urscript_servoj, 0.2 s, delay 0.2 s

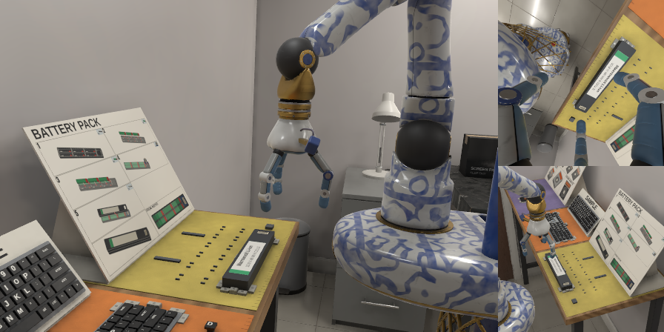R joints -77 0 -43 128 0 51 38, 320 176 141, 0 0 -100, 100 -6 0, 110, tips 0 -63 147, 55 31 147, -54 32 147. Torso joints 520. Camera 256 968 378, 17 -96 -22, -98 -18 3
servoj([-1.3404, 0.0017, -0.7478, 2.2400, 0.0011, 0.8962, 0.6545])
rq_move(58)
set_thumb([0.000, -0.063, 0.147])
set_index([0.055, 0.031, 0.147])
set_middle([-0.054, 0.032, 0.147])
set_torso([0.520])

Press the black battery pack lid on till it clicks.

halt
